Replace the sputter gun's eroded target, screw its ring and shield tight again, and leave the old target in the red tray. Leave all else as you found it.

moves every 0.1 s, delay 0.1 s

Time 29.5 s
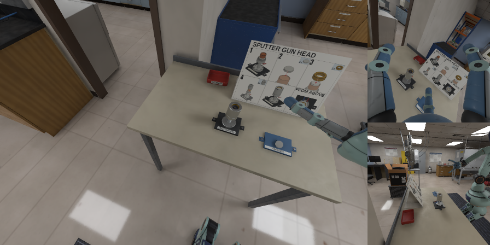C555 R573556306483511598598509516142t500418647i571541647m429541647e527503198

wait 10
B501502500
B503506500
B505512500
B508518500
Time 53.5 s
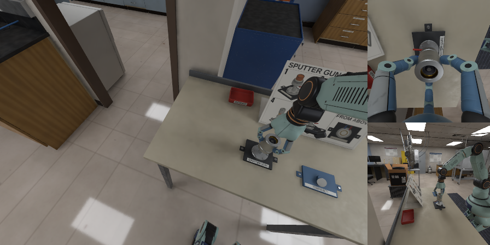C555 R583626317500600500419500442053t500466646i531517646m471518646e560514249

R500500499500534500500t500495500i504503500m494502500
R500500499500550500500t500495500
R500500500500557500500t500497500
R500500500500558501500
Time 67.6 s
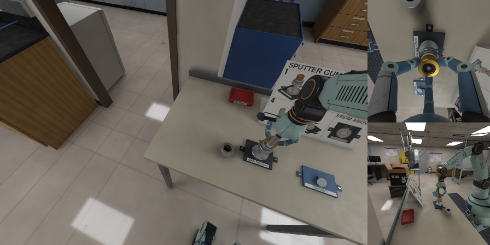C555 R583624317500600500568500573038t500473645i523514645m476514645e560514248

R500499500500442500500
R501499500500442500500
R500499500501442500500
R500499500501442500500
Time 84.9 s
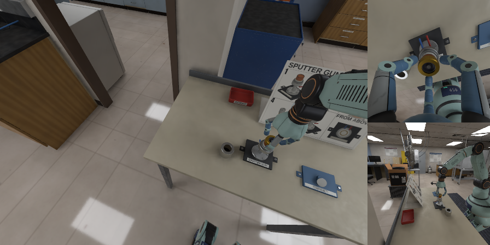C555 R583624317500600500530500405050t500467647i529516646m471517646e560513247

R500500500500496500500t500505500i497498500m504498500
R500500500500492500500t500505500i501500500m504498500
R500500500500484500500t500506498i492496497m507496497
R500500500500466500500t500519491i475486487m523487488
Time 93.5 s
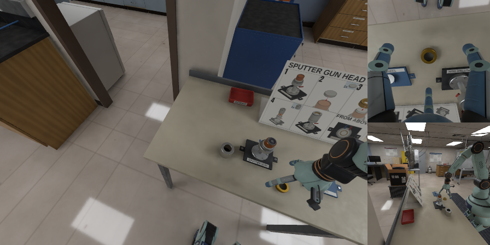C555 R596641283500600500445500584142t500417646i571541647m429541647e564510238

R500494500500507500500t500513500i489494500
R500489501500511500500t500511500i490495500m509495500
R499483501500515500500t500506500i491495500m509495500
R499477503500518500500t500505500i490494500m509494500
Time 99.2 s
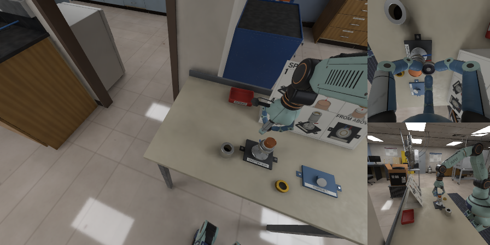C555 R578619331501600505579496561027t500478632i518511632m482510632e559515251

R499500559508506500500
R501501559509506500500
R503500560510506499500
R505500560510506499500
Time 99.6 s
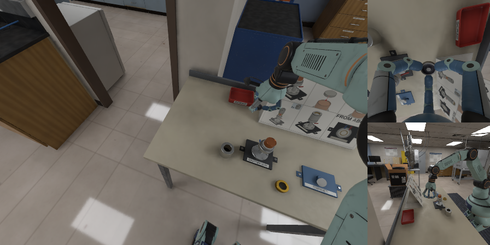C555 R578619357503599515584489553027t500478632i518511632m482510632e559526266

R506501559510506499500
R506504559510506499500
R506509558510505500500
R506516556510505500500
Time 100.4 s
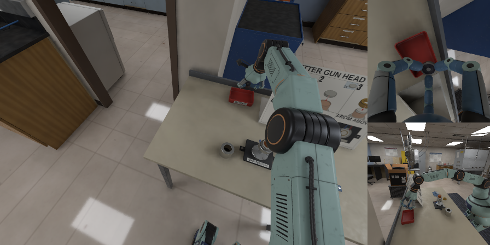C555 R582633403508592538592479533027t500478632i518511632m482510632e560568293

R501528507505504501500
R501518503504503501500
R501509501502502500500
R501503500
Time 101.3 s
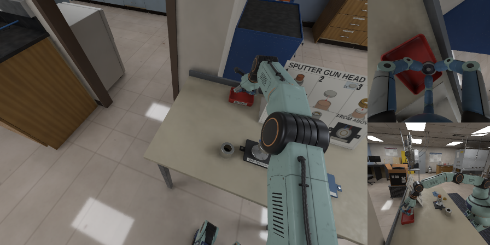C555 R583645406509590543595479524027t500478632i518511632m482510632e561574295

R499520500501508504500
R500517500
R500512500
R500505500500500500500
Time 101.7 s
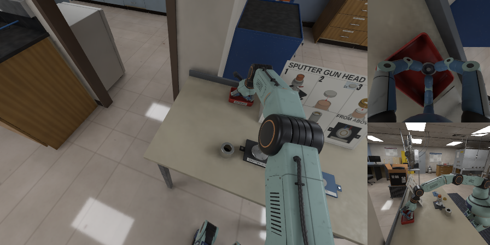C555 R582653406509590543598484514027t500478632i518511632m482510632e560577296

hold
hold
R500500500500501500500t500502499i498499499m502499499
Rt500500501i499500500m501500500
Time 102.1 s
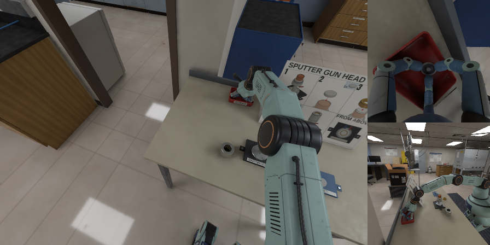C555 R582655406509590543598484514027t500478632i518511632m482510632e561578296

R500500500500501501500t500498500i502501500m498501500
R500498500t500496500i504502500m496502500
R501490500500500500500
R500478500
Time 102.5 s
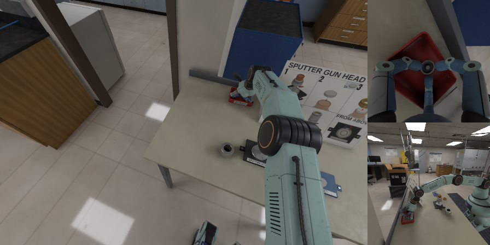C555 R582654406509590543598484512032t500475632i521512632m479512632e561578296

R500461499t500499500
R500448496500502500500
R501441490m499501501
R501442482499502500500
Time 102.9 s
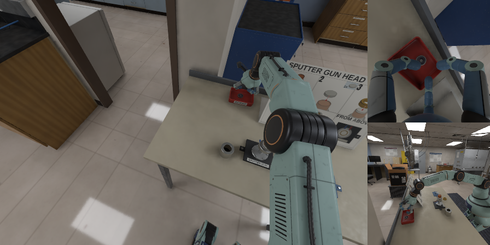C555 R582635405510590543598484511035t500474632i522513632m478513632e560569294

R503449468499503499500
R504460456
R506476445499502500500
R508491439499503500500
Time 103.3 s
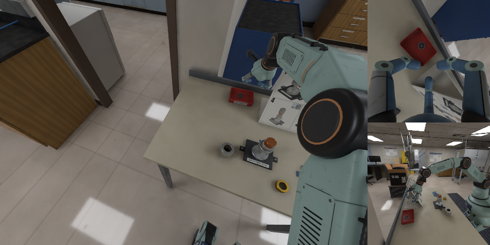C555 R584614386512590543598483507036t500474632i522513632m477513633e560537276

R511498438499503499500
R515500439498502499500
R519501439498502499500
R523501440498503499500
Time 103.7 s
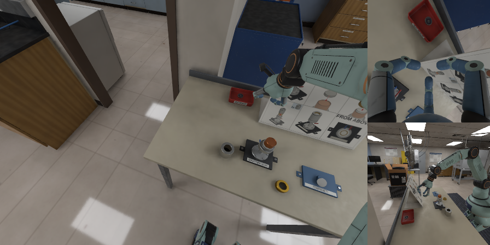C555 R589614362515589542598482504036t500474632i522513632m477513633e560522261

R526501441498503499500
R528501442499503499500
R530501444499503499500
R531501444498503499500
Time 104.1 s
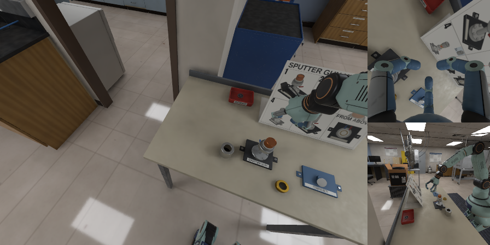C555 R600614336518589541598480500036t500474632i522513632m477513633e560512244

R533501445498502499500
R534502446499502499500
R535504446499503499500
R535508447499503499500
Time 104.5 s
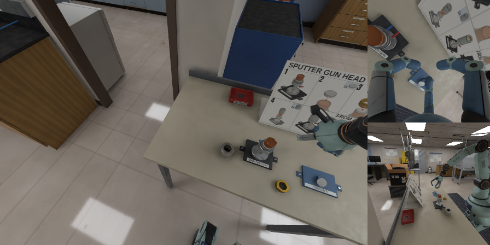C555 R614614312520589540598479497036t500474632i522513632m477513633e559507231

R534516450499503499500
R532525452
R528536459499502499500
R523544467500503498500
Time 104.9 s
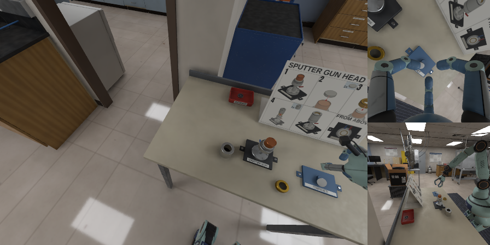C555 R628622290522589539597478494036t500474632i522513632m477513633e562506228

R515546478500503499500
R509543487499503499500
R504533495
R501521498500501500500
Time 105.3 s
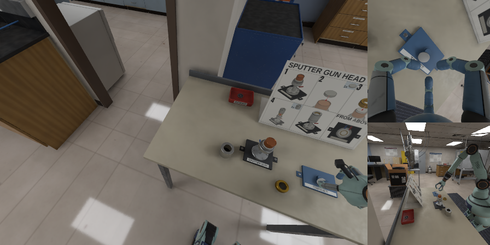C555 R634641281525589538597478490036t500474632i522513632m477513633e574512233

R500510500
R500503500
hold
hold
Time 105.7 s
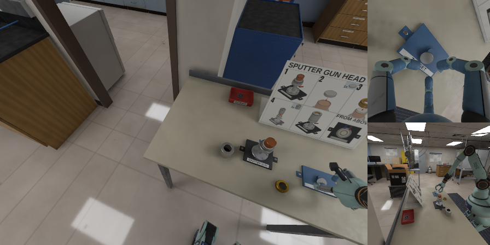C555 R634645281525589538597478489036t500474632i522513632m477513633e579515236

R499506504499498500500t500497501i503502501m497501500
R498512508499496500500
R499515509499495500500i503502500m498501500
R502514508499496501500t500499500
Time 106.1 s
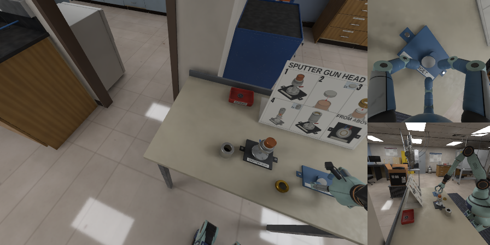C555 R634649283523590538597478494041t500471633i525514633m475514633e580516238

R502512506
R502508504500499500500
R501504502
R500501500
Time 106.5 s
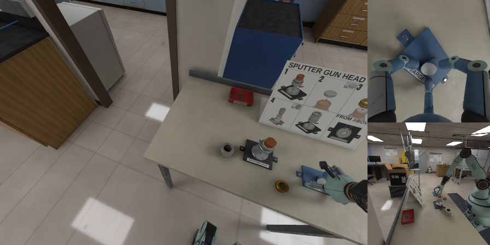C555 R634653285521590537598478497043t500471633i526515632m475514633e584520241

hold
hold
Rt500507500i495497500m506497500
Rt500512500i490494500m510494500
Rt500507500i492496501m507496500
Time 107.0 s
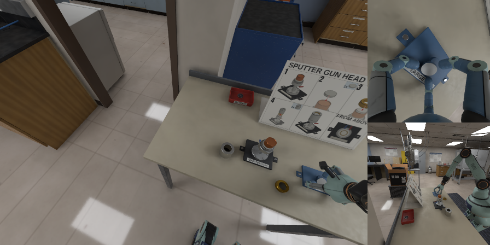C555 R634653285521590538598478497040t500472633i525514632m476514633e585520241

Rt500501499i498499499m503498498
Rt500500498i498499497m503498497
Rt500503498i496498497m504498497
Rt500502499i497498499m503499499
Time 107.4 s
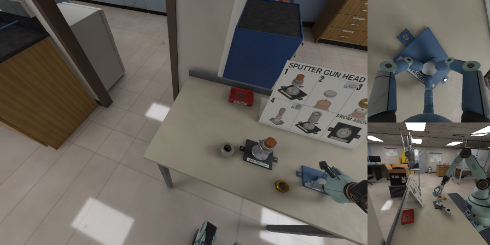C555 R634653285521590538598478497027t500479632i519511632m482510632e585520241

Ri498499499
hold
hold
R500498500
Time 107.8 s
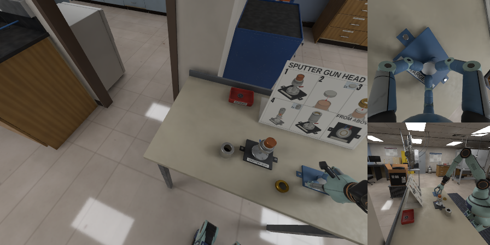C555 R634653285521590538598478497027t500479632i519511632m482510632e585520241

R500496500
R500493500i497498499m503498498
R500489500t500502499
R500485501499500501500
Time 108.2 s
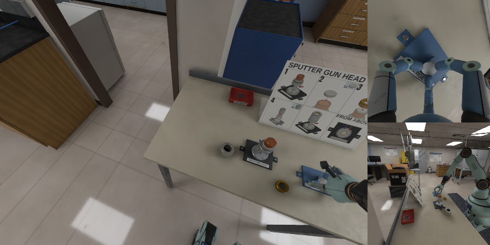C555 R634652285521590538598478497027t500479632i519511632m482510632e583519241

R498480502498500501500
R495473503497500502500
R492468504496500503500
R488465507495500503500t500503499i496498498m504498498
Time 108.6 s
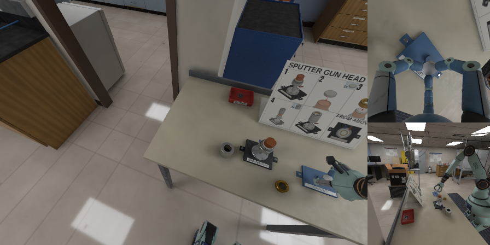C555 R633642286520591536598480497027t500479632i519511632m482510632e577515237

R477462514493500504500
R467462520492500504500
R460468525491500505500
R455477528490500506500
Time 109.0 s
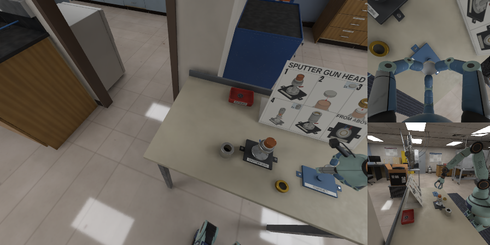C555 R624626292515595527599484499026t500479633i519511632m482510632e565509232

R451485531490500506500
R450492532491500506500
R450497532491500506500
R452501530492500506500
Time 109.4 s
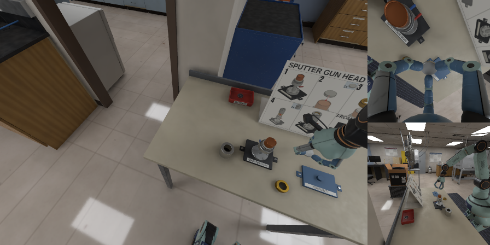C555 R603619305508599513600492501026t500479632i519511632m482510632e560508235

R459505526493500505500
R468508520494500504500
R479511513496500504500
R490510506
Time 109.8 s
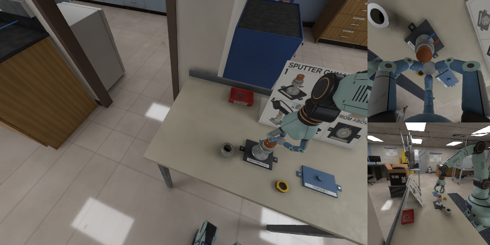C555 R586620315503600502600497501026t500479632i519511632m482510632e559512244

R496506502
hold
hold
hold
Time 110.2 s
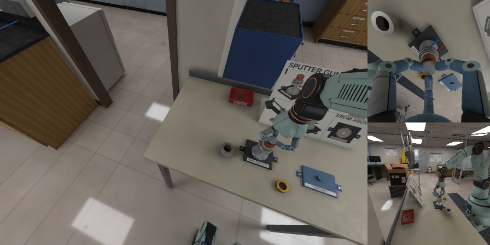C555 R583623317500600500600500501026t500479632i519511632m482510632e560513247

R500503500
R500506499
R500508499
R500507500
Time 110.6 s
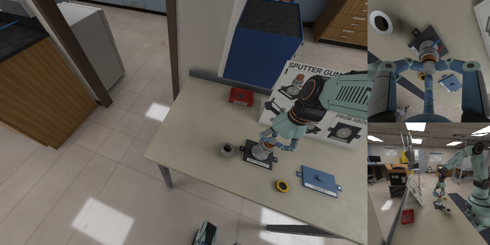C555 R583625317500600501600500501026t500479632i519511632m482510632e560514248

R500504500
hold
hold
R500500500
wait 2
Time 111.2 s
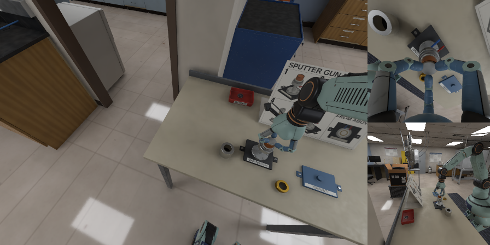C555 R583626317500600501600500501026t500479632i519511632m482510632e560514248

hold
R500501500t500502499i498499499m502498499
R500502500500501500500t500501500i499500500m501500500
R500501500t500498500i502501500m498501500
R500500500499501500500t500496500i504502500m496502500
R500497500t500492500i507504500m493504500
R500493500500500500500i505503500
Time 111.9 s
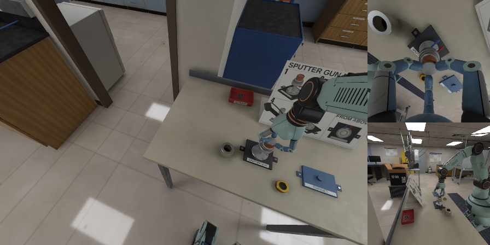C555 R583626317500600500600500500030t500477632i521512632m480511632e560514248

R500487500t500496500
R500483500
R500485500
R500490500
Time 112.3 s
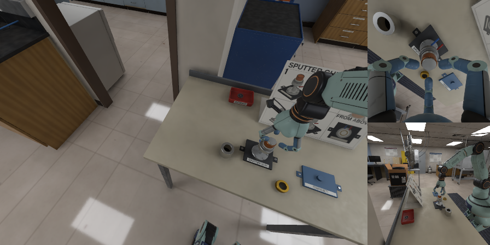C555 R583621317500600500600500500042t500471632i526515632m475514632e559513246

R500495500
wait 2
Rm499500501
Rt500494506i505503506m494503506
Rt500478514i519511514m480511514
